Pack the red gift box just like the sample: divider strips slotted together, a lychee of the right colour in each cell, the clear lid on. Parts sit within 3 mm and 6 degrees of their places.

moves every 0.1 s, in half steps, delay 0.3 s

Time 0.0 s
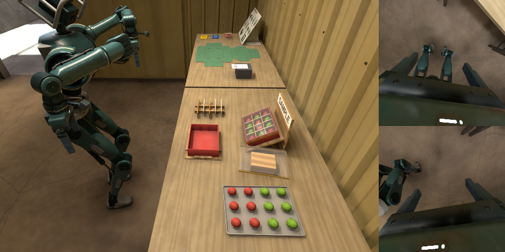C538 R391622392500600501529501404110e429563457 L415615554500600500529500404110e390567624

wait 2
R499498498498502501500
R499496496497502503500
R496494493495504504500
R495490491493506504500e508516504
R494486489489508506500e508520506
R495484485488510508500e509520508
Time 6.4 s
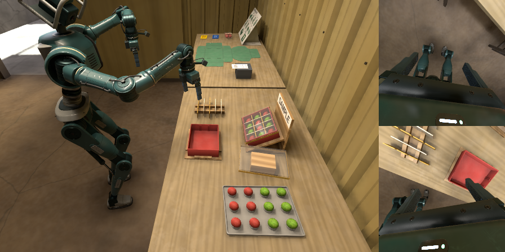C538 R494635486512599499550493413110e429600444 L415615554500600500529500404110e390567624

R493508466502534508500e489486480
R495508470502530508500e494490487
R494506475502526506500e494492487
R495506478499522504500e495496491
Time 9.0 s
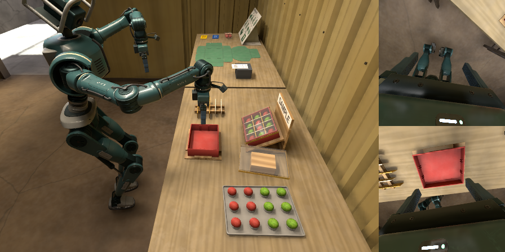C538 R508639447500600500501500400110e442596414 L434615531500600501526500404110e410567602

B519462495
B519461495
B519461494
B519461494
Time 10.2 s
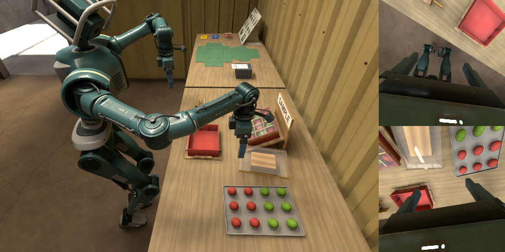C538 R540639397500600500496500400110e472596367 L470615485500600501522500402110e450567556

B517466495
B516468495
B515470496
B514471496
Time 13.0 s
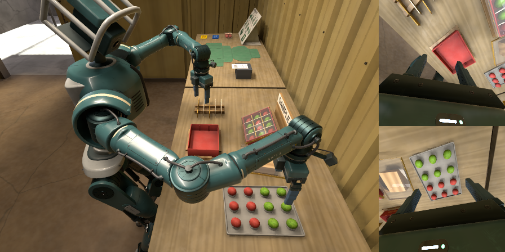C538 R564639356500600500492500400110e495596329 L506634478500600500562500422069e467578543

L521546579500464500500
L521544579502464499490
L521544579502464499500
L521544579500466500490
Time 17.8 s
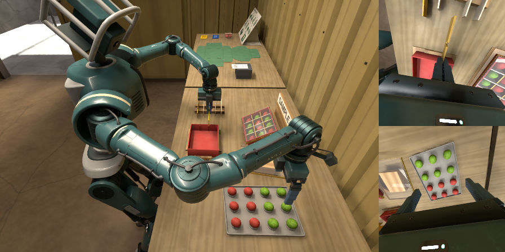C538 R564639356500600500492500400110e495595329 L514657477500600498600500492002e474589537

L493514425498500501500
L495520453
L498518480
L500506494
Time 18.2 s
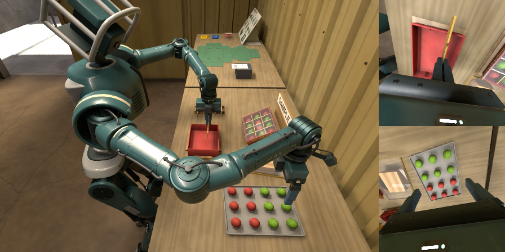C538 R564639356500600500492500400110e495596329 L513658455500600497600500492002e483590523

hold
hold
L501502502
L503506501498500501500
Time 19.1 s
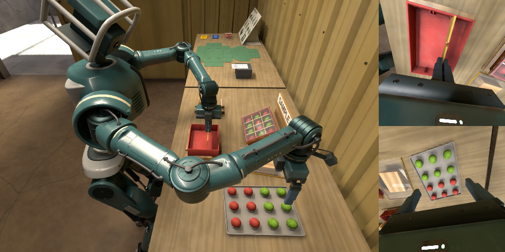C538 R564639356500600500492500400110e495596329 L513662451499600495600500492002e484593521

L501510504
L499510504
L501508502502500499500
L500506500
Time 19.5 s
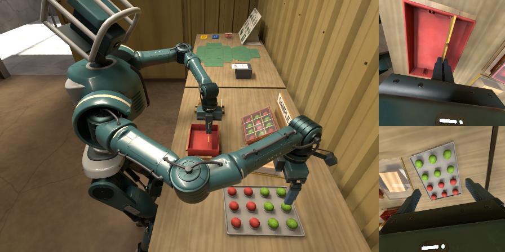C538 R564639356500600500492500400110e495596329 L513664451499600495600500493002e484594521

L500506500504500499500
L499506498504500499500
L499506498504500501500
L500506500504500501500
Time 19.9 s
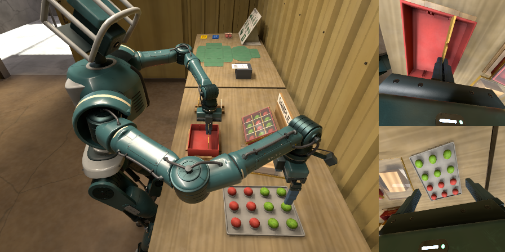C538 R564639356500600500492500400110e495596329 L513666452500600496600500493002e484595520

L500504500504500499500
L499506498
L499508498
L500512500
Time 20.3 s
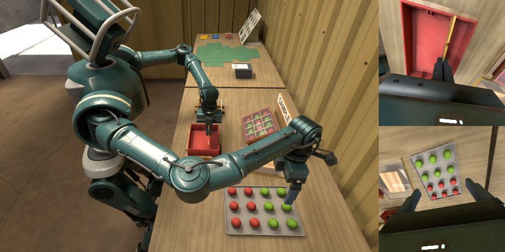C538 R564639356500600500492500400110e495596329 L513667452500600499600500493002e485595519

L500512500
L500510500
L500510500
L500512500
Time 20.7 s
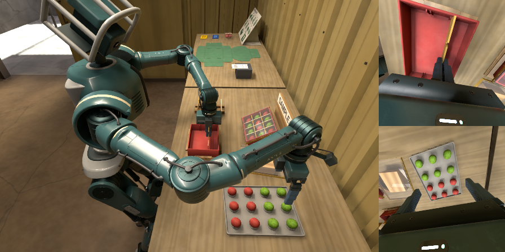C538 R564639356500600500492500400110e495596329 L513669452500600500600500493002e485596518

L500512500
L500510500
L500510500
L500512500
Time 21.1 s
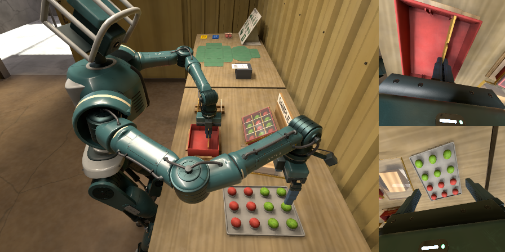C538 R564639356500600500492500400110e495596329 L513671451500600500600500493002e485597518

L500512500
L500510500
L500510500
L500508500
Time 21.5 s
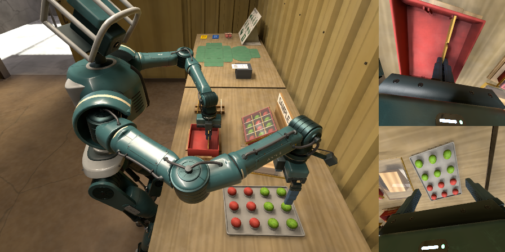C538 R564639356500600500492500400110e495596329 L513674451500600500600500493002e485599518

L500500500
hold
hold
hold
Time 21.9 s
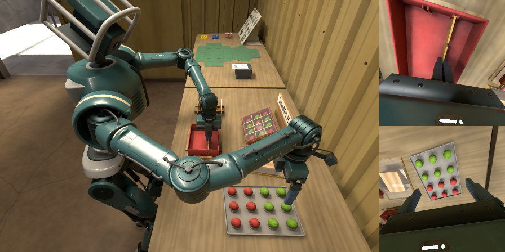C538 R564639356500600500492500400110e495596329 L513675451500600500600500493002e485599517

hold
hold
L500500500500500500518
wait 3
L500498500
L500484500
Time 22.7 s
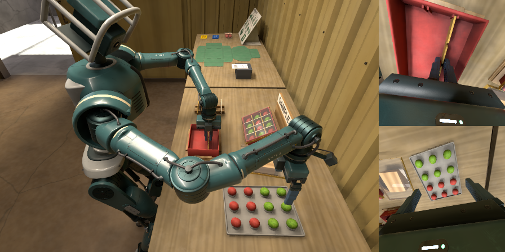C538 R564639356500600500492500400110e495596329 L513675451500600500600500493020e485599517

L501462502
L498438513
L497422528
L492434559
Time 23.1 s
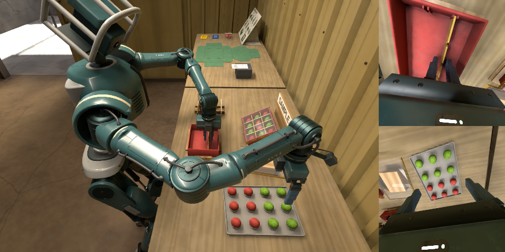C538 R564639356500600500492500400110e495596329 L513673451500600500600500493020e485597518

L486460588
L485484604501500502500
L484496608
L484500608
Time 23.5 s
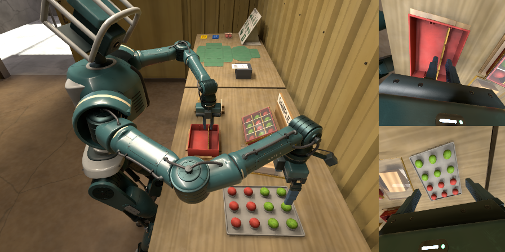C538 R564639356500600500492500400110e495596329 L512659461501600500600499493020e479590530

L484500608
L483502611e425494566
L482502609e424494558
L484500608e425498549
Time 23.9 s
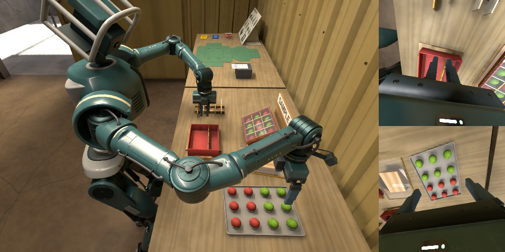C538 R564639356500600500492500400110e495596329 L508657484500600500600500493020e465590547

L484500606e426502543
L486508605e429504535
L486518599
L490532573
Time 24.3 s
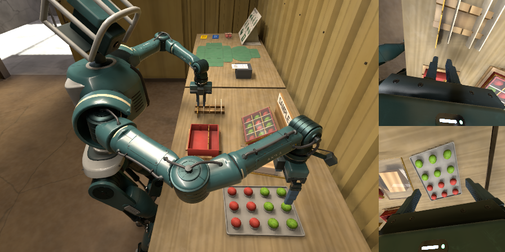C538 R564639356500600500492500400110e495596329 L504657507500600500600500493020e448589558

L493542538
L498532513
L499512504
hold
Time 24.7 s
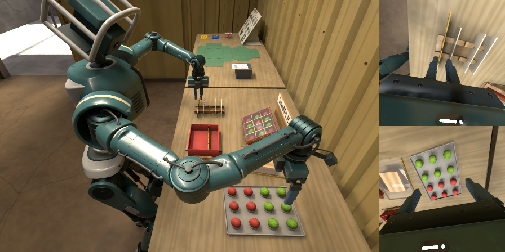C538 R564639356500600500492500400110e495596329 L502662525500600500600500493020e439591562

hold
L501512497
L501526497
L500536500502500499500
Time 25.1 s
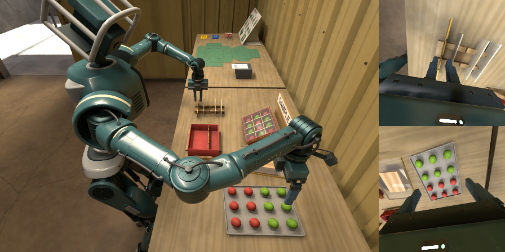C538 R564639356500600500492500400110e495596329 L501665526500600500600500493020e438592562

L500536500
L500534500
L500528500
L498516501
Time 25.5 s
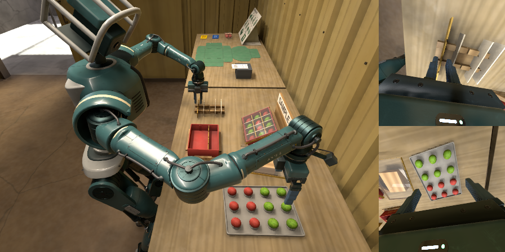C538 R564639356500600500492500400110e495596329 L501671526500600501600500493020e440594561

L500504500
L500500500
L500500500500500500480
hold
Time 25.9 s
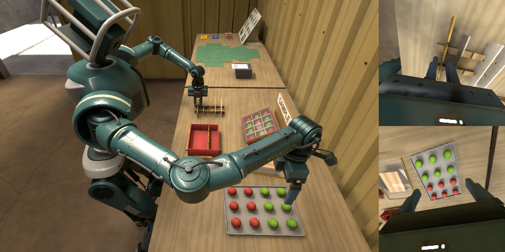C538 R564639356500600500492500400110e495596329 L501676526500600501600500493020e441596561

hold
hold
hold
hold
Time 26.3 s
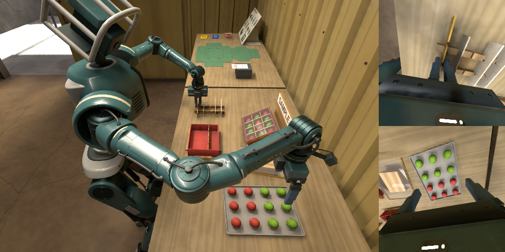C538 R564639356500600500492500400110e495596329 L501676526500600501600500493003e441596561

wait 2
L500480500
L501458497
L501434491
L501426477
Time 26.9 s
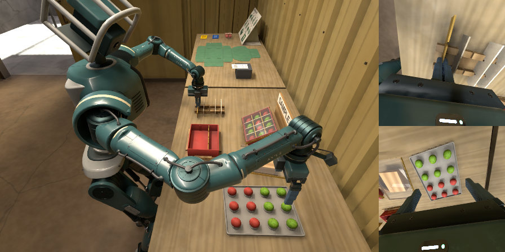C538 R564639356500600500492500400110e495596329 L501674526500600501600500493002e440595561

L502436447498500501500e518474492
L501456418e543480482
L499478399e555488476
L499494393498500501500e567494466
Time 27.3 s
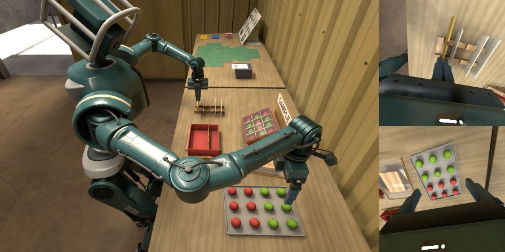C538 R564639356500600500492500400110e495596329 L502660520500600500600500493002e441591561

L501500391
L501500391
L499500391
L499500391497500499500
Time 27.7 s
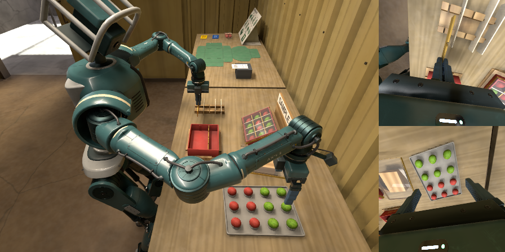C538 R564639356500600500492500400110e495596329 L502657498500600500600500493002e455589554

L499500393496500499500e568498432
L499500393
L499502393
L500508401
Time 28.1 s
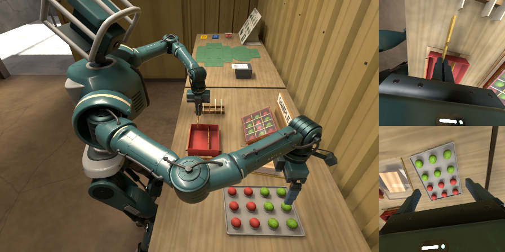C538 R564639356500600500492500400110e495595329 L502657475500600499600500493002e470589541

L501516426
L500524456
L500520479
hold
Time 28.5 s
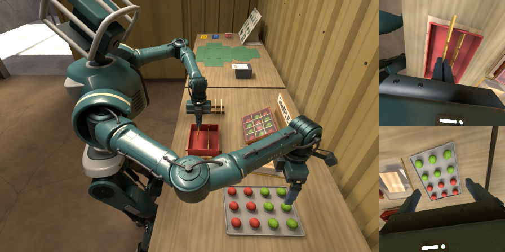C538 R564639356500600500492500400110e495595329 L502659454500600499600500493002e481591526

hold
hold
hold
hold
L501502502498500501500
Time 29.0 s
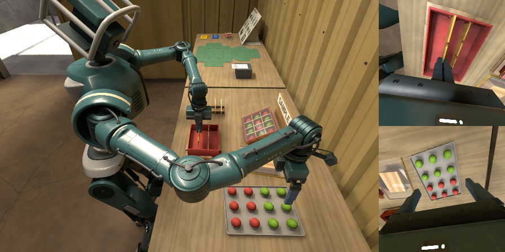C538 R564639356500600500492500400110e495595329 L502662452500600498600499493002e482593523

L501504502496500501500
L501504502496500501500
L501506502
L500508500497500499500
L500510500
L499510503
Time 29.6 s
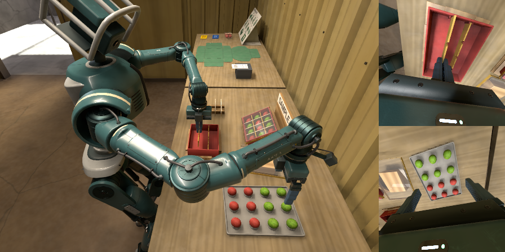C538 R564639356500600500492500400110e495595329 L502662452500600496600500493002e482593525

L499510504
L501508502503500501500
L500506500504500501500
L500506500
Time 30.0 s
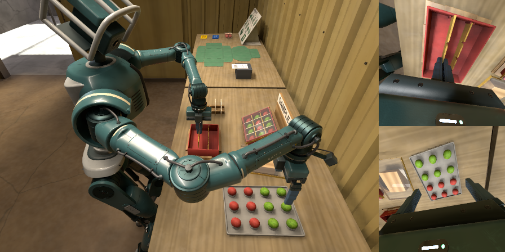C538 R564639356500600500492500400110e495595329 L502665452500600495600499493002e481595525

L500506500504500499500
L500506500504500499500
L499504498504500499500
L501504497504500501500
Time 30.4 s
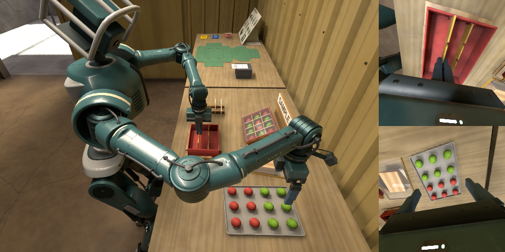C538 R564639356500600500492500400110e495595329 L502666452500600497600500493002e482595524

L501506497
L499508498
L498510501
L498512501
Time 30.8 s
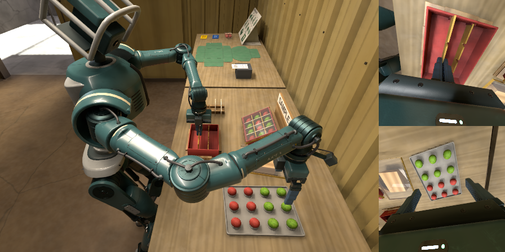C538 R564639356500600500492500400110e495595329 L502667452500600501600500493002e483595522

L500512500
L500512500
L500510500
L500510500
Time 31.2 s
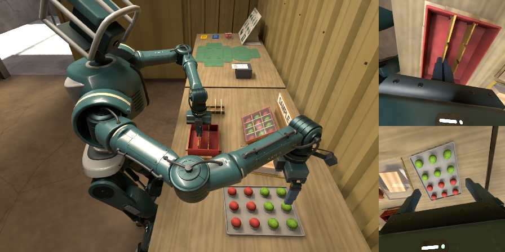C538 R564639356500600500492500400110e495595329 L502669452500600501600500493002e483597522

L500510500
L500512500
L500512500
L500510500
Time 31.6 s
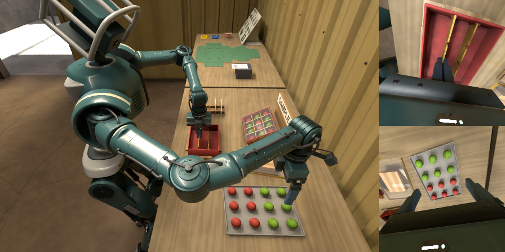C538 R564639356500600500492500400110e495595329 L502672452500600501600500493002e483598521

L500510500
L500510500
L500510500
L500508500
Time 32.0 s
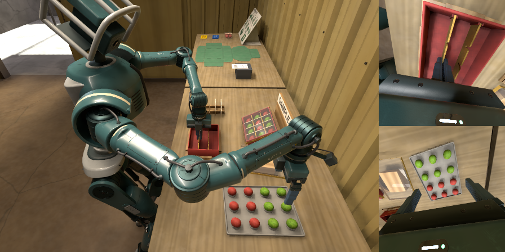C538 R564639356500600500492500400110e495595329 L502674452500600501600500493002e483599521

L500500500500500500500
hold
hold
hold
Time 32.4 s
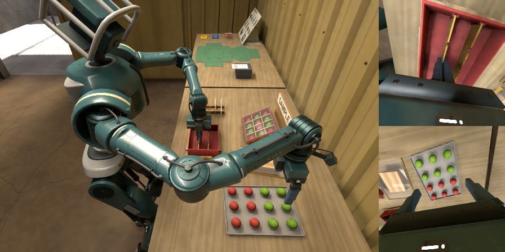C538 R564639356500600500492500400110e495595329 L502675452500600501600500493002e483599521

hold
hold
L500500500500500500518
hold
hold
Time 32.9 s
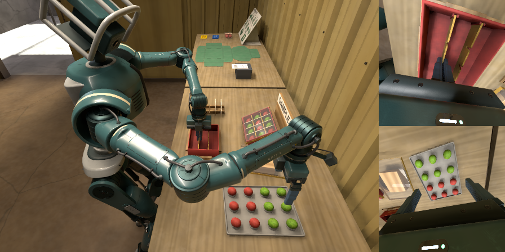C538 R564639356500600500492500400110e495595329 L502675452500600501600500493002e483599521

hold
L500498500
L500482500
L501460502
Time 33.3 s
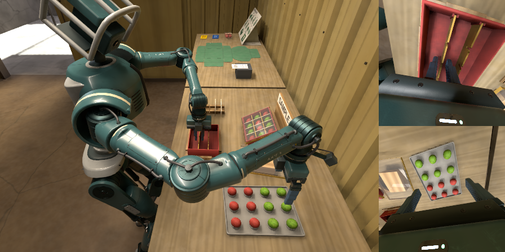C538 R564639356500600500492500400110e495595329 L502675452500600501600500493020e483599521

L502438514
L505424530
L509438560
L509462587
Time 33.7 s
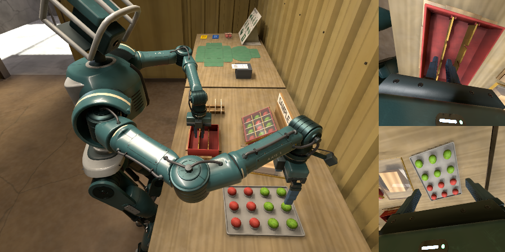C538 R564639356500600500492500400110e495595329 L502667453500600501600500493020e483595523

L512484603
L513496607
L511502608500500500500
L511502606
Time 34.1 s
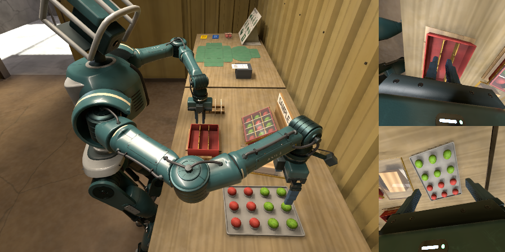C538 R564639356500600500492500400110e495595329 L504657470500600501600500493020e474590537

L513500607e437494554
L513500607e441492544
L513500607e443498539
L511502608e442500535
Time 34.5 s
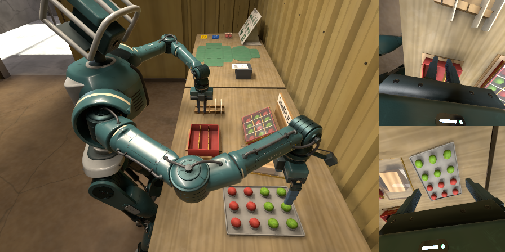C538 R564639356500600500492500400110e495595329 L507658493500600500600500493020e460589550

L513508605
L510522596
L509532567
L505540534
